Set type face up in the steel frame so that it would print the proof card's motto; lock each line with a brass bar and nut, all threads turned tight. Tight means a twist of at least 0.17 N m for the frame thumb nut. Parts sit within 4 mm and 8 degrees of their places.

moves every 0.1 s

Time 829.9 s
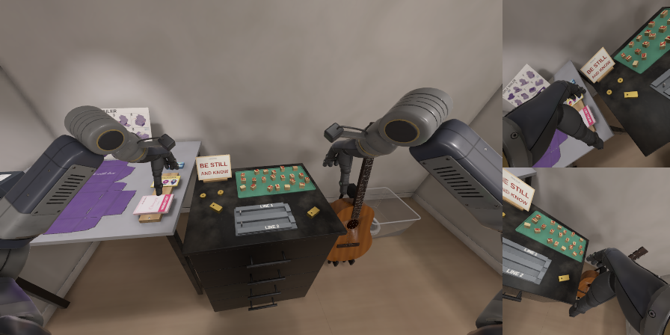C537 R558575342500600500501500600096t515488623i521606624m504606625r487607622l472604602e616563279 L435584349500600500499500400096t515512623i521394624m504394625r487393622l472396602e384575280 E501537

R500499499 L500499499
Rm500498500
Ri498500500m500481499r500489501l500498501
Ri496500500m500456485r500458494l502476507
Ri495500500m502444462r502436467l506446496
Rm502457456r503448447l507438468
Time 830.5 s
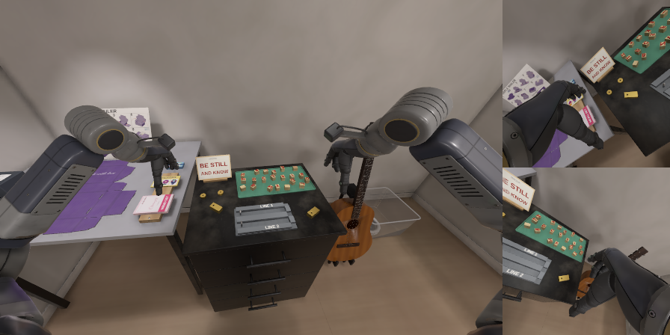C537 R558575342500600500501500600076t515488623i517605624m505554601r488552605l476565606e616563279 L435583349500600500499500400096t515512623i521394624m504394625r487393622l472396602e384575280 E501537

Ri498500500m502481467r502476454l504461454
Rr501496475l502487462
Rm500499493l500501484
Rm500500496r500500498l501500495
R500497499r500500498 L500497499
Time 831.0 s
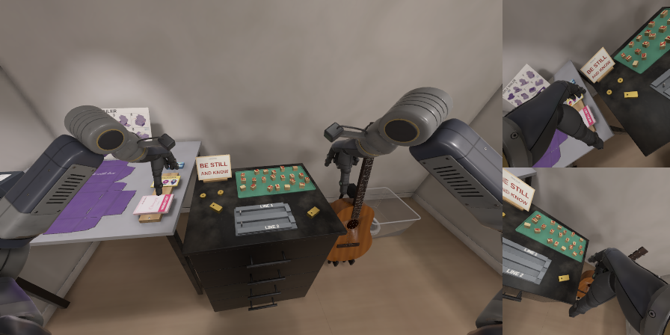C537 R558575342500600500501500600072t515488623i516605624m506544575r490540568l479539561e616563279 L435583349500600500499500400096t515512623i521394624m504394625r487393622l472396602e384575280 E501537

R500491499l500500498e500492500 L500491499e500492500
R500483498e500484500 L500483499e500483500
R500477498l500500499e500479501 L500477498e500478501
R500476498e499479502 L500476498e501479502
R500477499e499479502 L500477499e501479502
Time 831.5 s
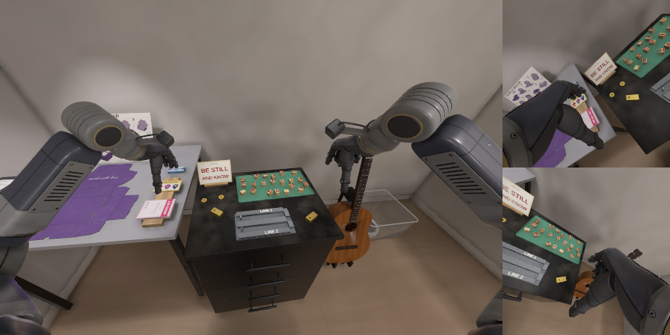C537 R558573342500600500501500600072t515488623i516605624m506544575r490540566l478539560e615563280 L435582349500600500499500400096t515512623i521394624m504394625r487393622l472396602e384576281 E501537

R500481500e500481501 L500480499e501481501
R500480499e500480500 L500480499e501480501
R500479498e500480500 L501479499e501480501
R500480498e500480500 L500480499e500480500
R500485499e500483500 L500484499e500483499
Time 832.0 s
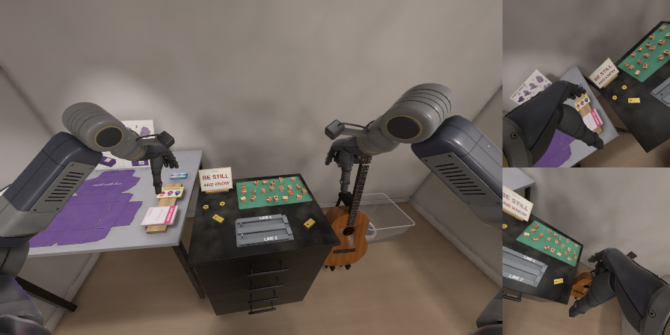C537 R558574342500600500501500600072t515488623i516605624m506544575r490540566l478539560e616563279 L435582349500600500499500400096t515512623i521394624m504394625r487393622l472396602e384576281 E501537

R500492499e500490500 L500492499e500490499
hold
hold
hold
hold
hold
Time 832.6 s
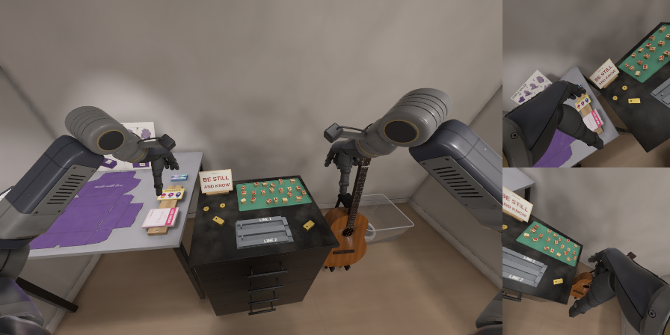C537 R558576342500600500501500600072t515488623i516605624m506544575r490540566l478539560e616563279 L435584349500600500499500400096t515512623i521394624m504394625r487393622l472396602e384576280 E501537

B501497505
B504492516
L501499499 B509484531
B513477544
B516471555
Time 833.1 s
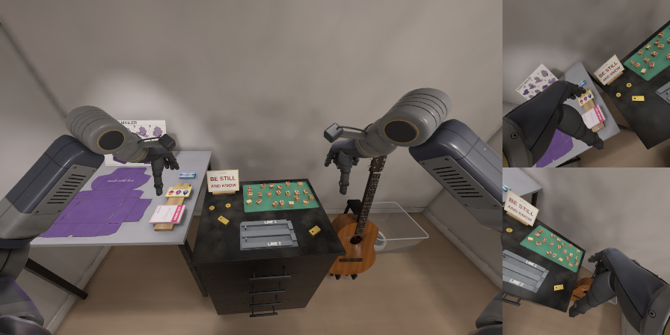C537 R558575342500600500501500600072t515488623i516605624m506544575r490540566l478539560e617563280 L435584349500600500499500400096t515512623i521394624m504394625r487393622l472396602e385576281 E501537

B518468563
B520465569
B521464572
B521464571
B520466567
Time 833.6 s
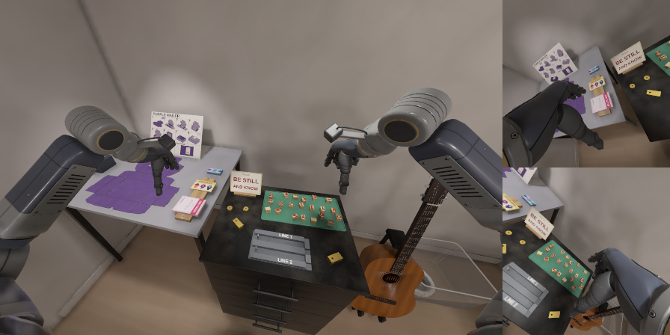C537 R558575342500600500501500600072t515488623i516605624m506544575r490540566l478539560e616563279 L435584349500600500499500400096t515512623i521394624m504394625r487393622l472396602e384575280 E501537

R500499499 B518470561
B515474552
B511480540
B507487526
B503494512
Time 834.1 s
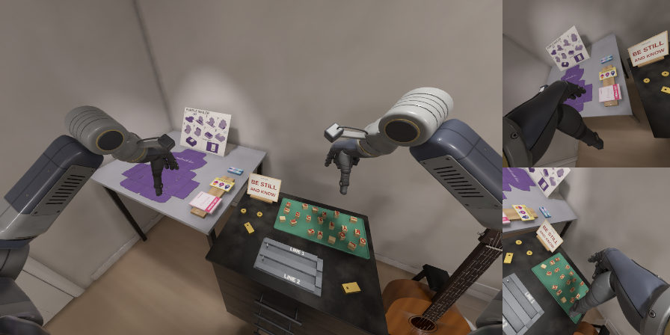C537 R558576341500600500501500600072t515488623i516605624m506544575r490540566l478539560e615563278 L435584348500600500499500400096t515512623i521394624m504394625r487393622l472396602e383575279 E501537

hold
hold
hold
hold
hold
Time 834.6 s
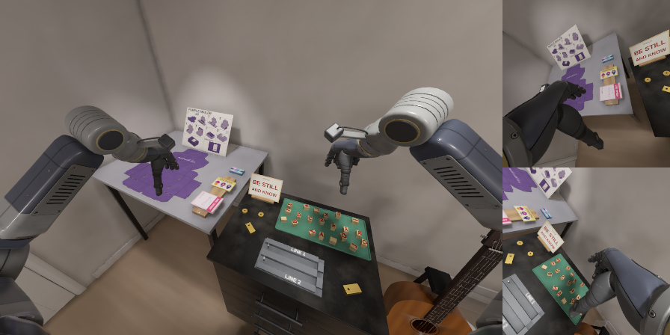C537 R558575342500600500501500600072t515488623i516605624m506544575r490540566l478539560e616563279 L435584349500600500499500400096t515512623i521394624m504394625r487393622l472396602e384575280 E501537

hold
hold
hold
E494504
E473518
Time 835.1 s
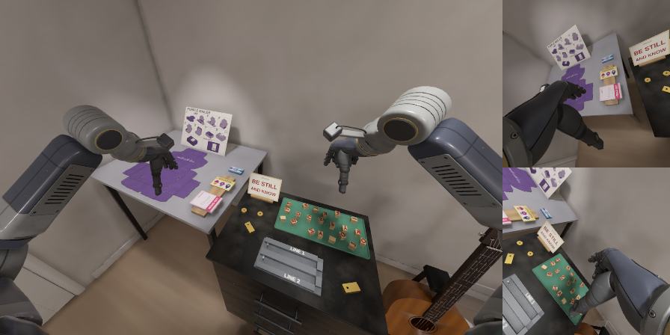C537 R557575343500600500500500600072t515488623i516605624m506544575r490540566l478539560e615563281 L433583348500600500500500400096t515512623i521394624m504394625r487393622l472396602e383575279 E500537

E442538
E413557
E399565
E407561
E434543
